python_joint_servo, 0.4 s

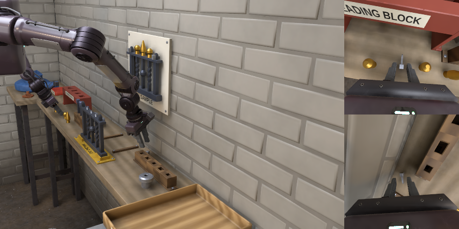R joints 83 34 -123 81 -36 -11 10, 575 -185 884, 32 9 -94, -74 -60 -31, 29. L joints 40 91 -118 105 22 -21 -83, 286 490 840, 53 15 -84, 26 -97 0, 28. Torso joints 867. Base. Camera 160 -1477 1458, 37 88 -31, 93 -38 3
right.servo_j([1.452, 0.589, -2.146, 1.410, -0.634, -0.188, 0.167])
right.gripper.move(0.029)
left.servo_j([0.704, 1.583, -2.065, 1.827, 0.384, -0.375, -1.450])
left.gripper.move(0.028)
torso.move(0.867)
base.move(0.000, 0.000, 0.000)

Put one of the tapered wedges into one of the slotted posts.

right.servo_j([1.452, 0.588, -2.146, 1.410, -0.635, -0.188, 0.168])
left.servo_j([0.825, 1.634, -1.901, 1.835, -0.200, -0.289, -1.301])
